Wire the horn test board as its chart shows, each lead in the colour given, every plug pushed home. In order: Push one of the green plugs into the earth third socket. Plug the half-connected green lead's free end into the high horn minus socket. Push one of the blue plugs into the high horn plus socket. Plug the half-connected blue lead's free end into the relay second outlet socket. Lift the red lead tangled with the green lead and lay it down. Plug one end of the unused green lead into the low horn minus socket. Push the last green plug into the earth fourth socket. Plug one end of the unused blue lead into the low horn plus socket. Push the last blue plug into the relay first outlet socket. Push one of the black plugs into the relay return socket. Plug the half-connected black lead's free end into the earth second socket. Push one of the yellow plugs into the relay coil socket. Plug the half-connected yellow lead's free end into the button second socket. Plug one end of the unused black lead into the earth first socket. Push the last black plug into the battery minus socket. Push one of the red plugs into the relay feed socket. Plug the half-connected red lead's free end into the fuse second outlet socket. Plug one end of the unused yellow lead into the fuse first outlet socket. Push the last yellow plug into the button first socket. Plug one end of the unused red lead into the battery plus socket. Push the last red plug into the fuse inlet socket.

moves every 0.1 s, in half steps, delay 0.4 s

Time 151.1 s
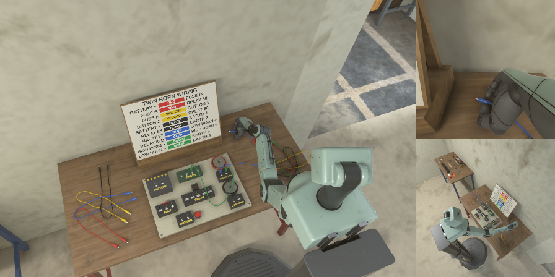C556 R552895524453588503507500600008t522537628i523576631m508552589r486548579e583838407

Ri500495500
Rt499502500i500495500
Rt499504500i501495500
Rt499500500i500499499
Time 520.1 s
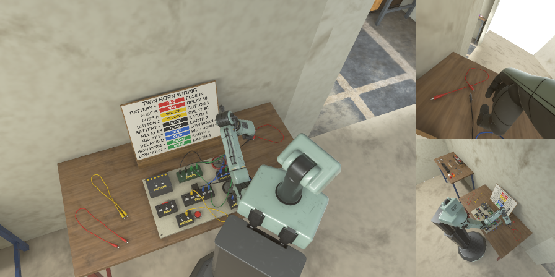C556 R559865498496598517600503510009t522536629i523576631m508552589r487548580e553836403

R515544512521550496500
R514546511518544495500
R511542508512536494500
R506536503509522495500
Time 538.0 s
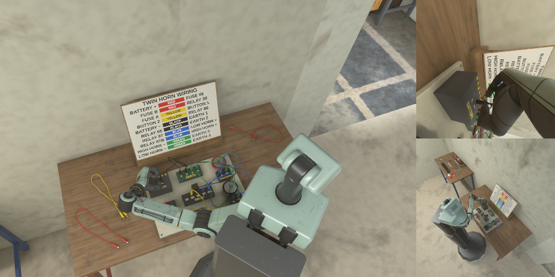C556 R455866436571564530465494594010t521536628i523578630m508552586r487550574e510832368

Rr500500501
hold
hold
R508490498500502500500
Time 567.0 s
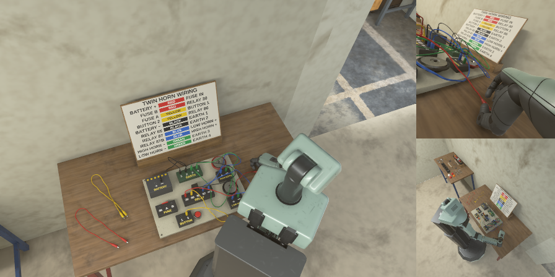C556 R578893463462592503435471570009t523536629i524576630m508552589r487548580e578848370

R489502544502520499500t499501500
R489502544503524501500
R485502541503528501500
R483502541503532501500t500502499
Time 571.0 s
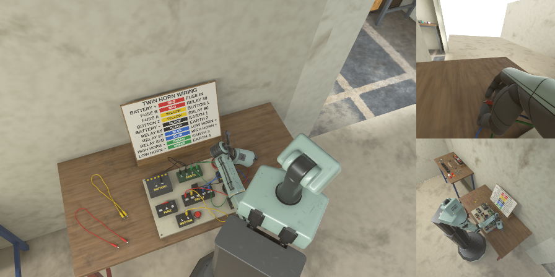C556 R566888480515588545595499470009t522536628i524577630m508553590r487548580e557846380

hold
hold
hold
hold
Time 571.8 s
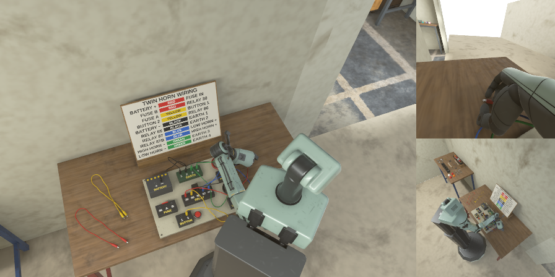C556 R566888480515588544595499470009t522536628i524577630m508553590r487548580e557846380

R502500495500498500500
R505500488501494502500
R509500478501490502500
R511500469500486500500
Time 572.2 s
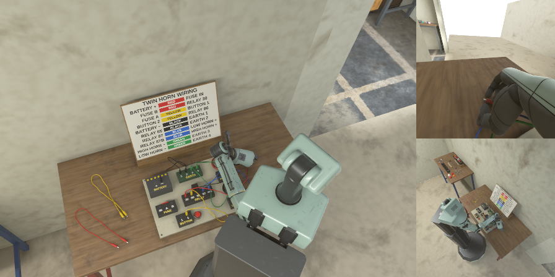C556 R566888480515588544595499470009t522536628i524577630m508553590r487548580e557846380

R512500467500484500500
R513500469500484500500
R510500477500488500500
R506500486500494500500
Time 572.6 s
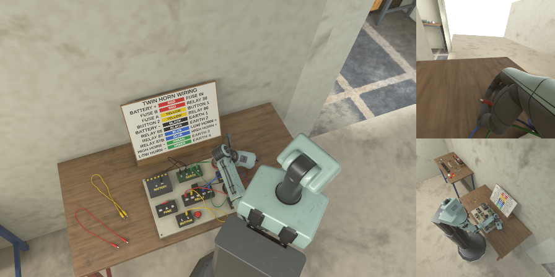C556 R567889476511588545597500477009t522536628i524577630m508553590r487548580e559848373

R503500494
hold
hold
R500506504500498500500
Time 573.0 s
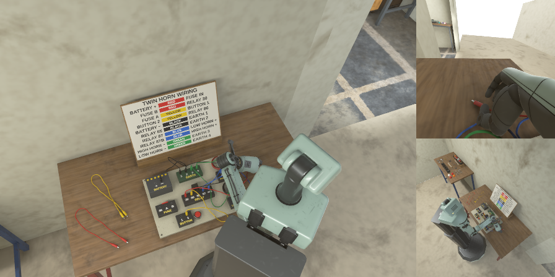C556 R569888471507588546599500485009t522536628i524577630m508553590r487548580e563850365

R502512508
R502518512500496500500
R503522514
R503522510
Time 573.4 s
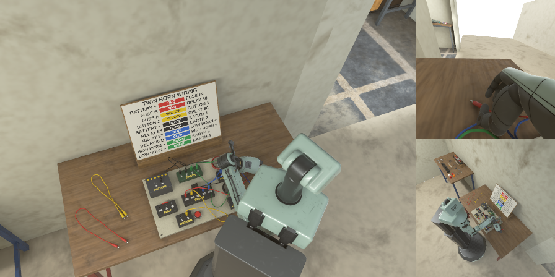C556 R569889471506588546599500486009t522536628i524577630m508553590r487548580e563850364

R501520506
R499516503
R500510500502498499500
hold
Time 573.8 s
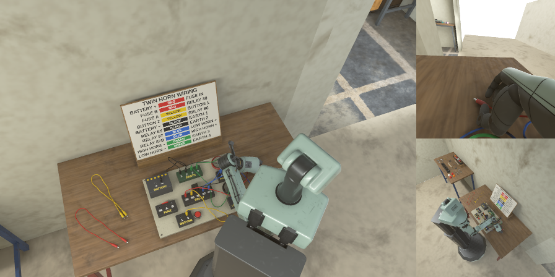C556 R570893473506589546599500488009t522536628i524577630m508553590r487548580e563849365

hold
Rt499500501
hold
Ri499500500
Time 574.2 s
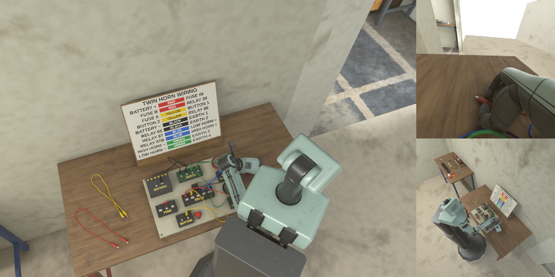C556 R570895474506588547599500489009t523537628i524576630m508553590r487548580e563849365

Rt498499501
Rt499500501i500499500
Rt499504501i500495501
hold
Ri501495500
Ri501494500
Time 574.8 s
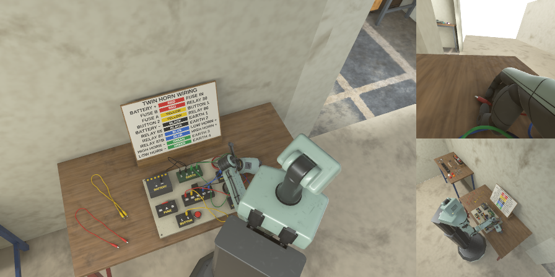C556 R570895474505588547599500489008t523537628i523576630m508553590r487548580e563849365

Rt499501500
Rt499502500i500495500
R502506499t499503500i500495500
Rt499500500i500499499
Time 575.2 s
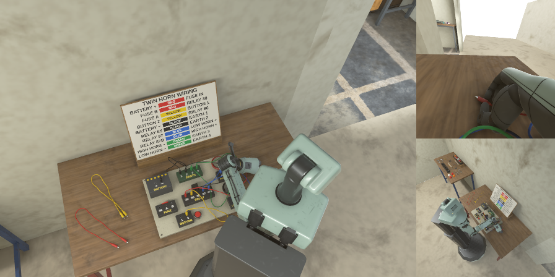C556 R569895474505588547599500489002t523540629i524570631m508553590r487548580e563849365

Rt500503499i501496498m500500498r500500499
Rt500506498i501494497m500499496r500500496
Ri501493497
Rt500506498m500500496r500500496
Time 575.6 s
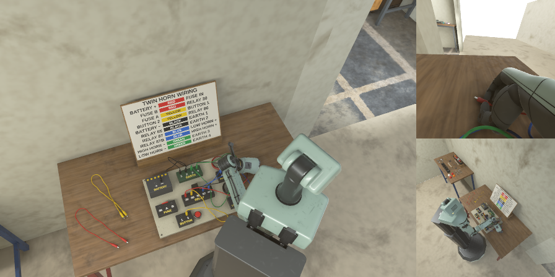C556 R570895474505588547599500489000t523541629i525566631m508553590r487548580e563849365

R502502499m500500496r500500497
R502500499m500500496r500500497
R500492500t500506498m500500496r500500497
R500486500i501495497m500500496r500501497
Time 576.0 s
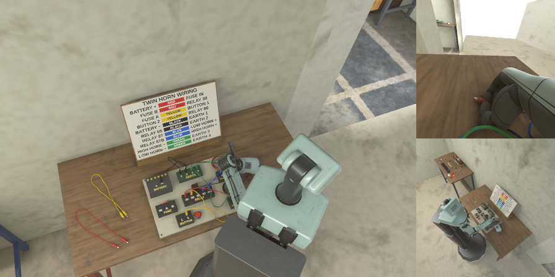C556 R569895474505588547599500489000t523542628i525565631m508552585r487548575e563849365

R500478500t500504499i501497498m500500496r500501497
R500474500t500503499m500501498r500501498
R500470500m500501501r500501500
R500470500
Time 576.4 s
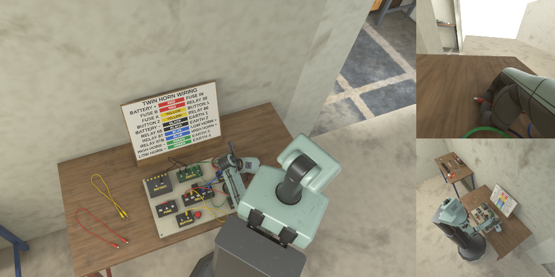C556 R570894474506588547599500489000t522542628i525565631m508552580r487549571e563849365

R500476500m500500502r500500501
R500484500
R500492500
hold
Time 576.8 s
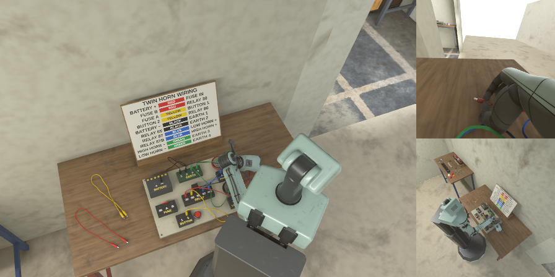C556 R570887474506588547599500489000t522542629i525565631m508553579r487550570e563849366

hold
hold
hold
hold
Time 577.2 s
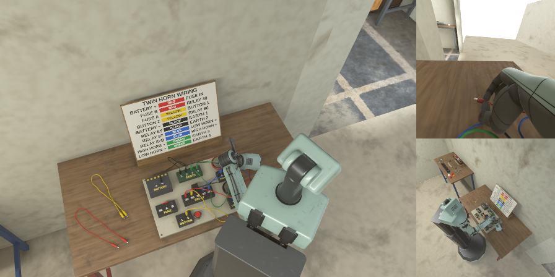C556 R570885474506588547599500489000t522542629i525565631m508553580r487550571e563849366

hold
hold
hold
hold
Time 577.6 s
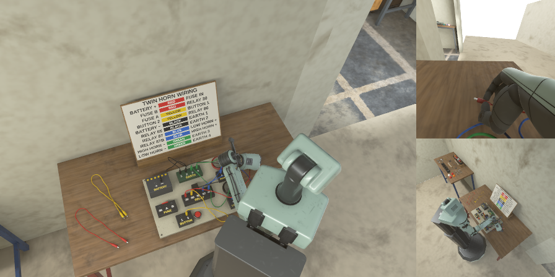C556 R570885474506588547599500489000t522542629i525565631m508553580r487550571e563849366

R500498500
R501488497496498497500t500505498i500495498
R501472493495492494500t501505498m500500498r500501499
R501448484491486487500m500501497r500501498
R503430476488480481500i501495497
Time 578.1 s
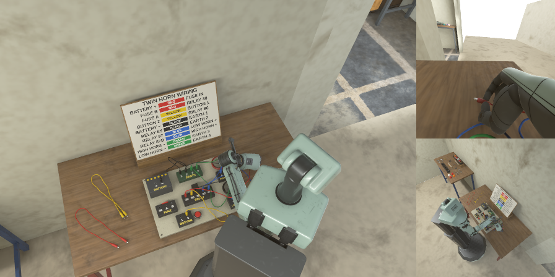C556 R570885474506588547599500489000t522542629i525565631m508553580r487550571e563849366

R503416471486478478500r500501498
R503408471486476473500t501507497i501494496m500500499
R500406470487476471500i502493496
R500406470489478470500t501508497i502492496m500500499
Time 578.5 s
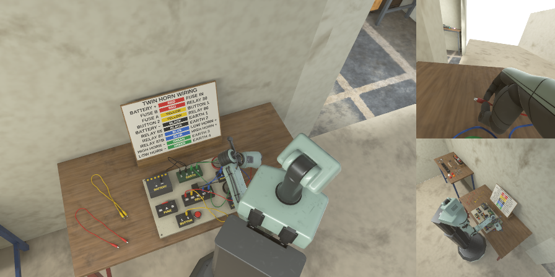C556 R570875470509590542600490499000t522542629i525565631m508554577r487551569e563850364

R498406470490482472500t501509496i502491495
R497406468488486472500t501510495i501490494
R492406468489488470500
R490406467489490470500
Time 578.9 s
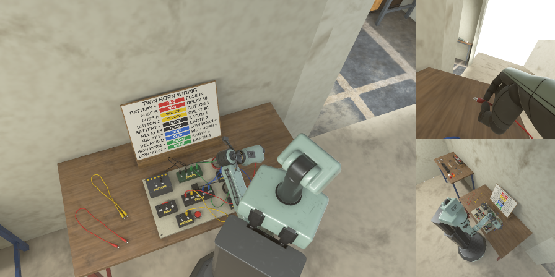C556 R571854464521591536594471518000t522542629i526565631m508554576r487552568e563850363

R487406466491492469500
R487406466491492469500
R490406467493494470500
R488408468496494471500
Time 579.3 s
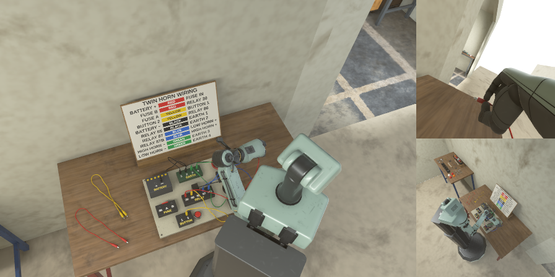C556 R570833456537587532583453530000t522542628i525564631m508554576r487552568e560849365

R479418473495492473500
R467432476495490478500
R446456487497482486500
R426480500495474494500
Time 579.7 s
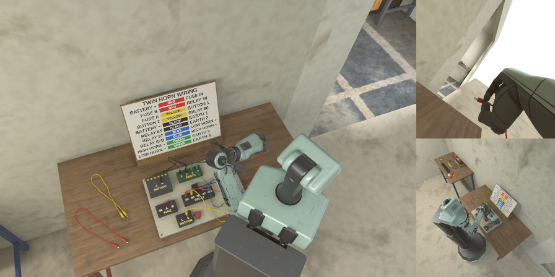C556 R568813449554578530569438537000t522542628i525564631m508554576r487552568e555848369

R410500508493470499500
R399514514490466503500
R395520514488462504500
R396524509487462505500
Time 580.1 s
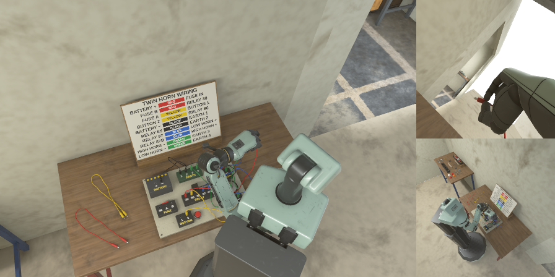C556 R557802446558573535556432548000t522542628i525564631m508554576r487552568e548847370

R402534497485462506500
R409542484484462504500
R415552474481462503500
R417560466479462504500
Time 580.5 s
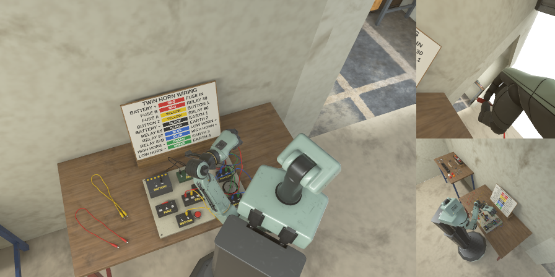C556 R535806448547577543542438566000t522542628i525564631m508554576r487552568e543846369

R420562463479462502500
R422564462478464500500
R423568461477464494500
R427572459477464490500
